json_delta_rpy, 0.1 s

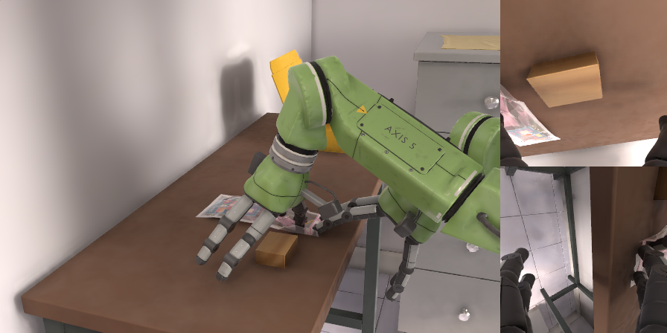R 503 111 746, 60 18 -78, 74 23 63, 126, tips 19 -74 146, 18 74 147, -18 74 147, -18 -74 147. L 595 259 793, 36 12 -92, -12 99 8, 126, tips 18 101 127, 18 -102 129, -18 -103 128, -18 100 130. Base. Camera 138 773 1175, 62 -70 -35, -76 -65 -3

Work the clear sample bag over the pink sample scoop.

{"right": {"grip": 0.93, "index": {"index_x": 0.0, "index_y": 0.2, "index_z": -1.2}}, "left": {"position": {"x": 1.3, "y": -0.1, "z": -0.3}}}
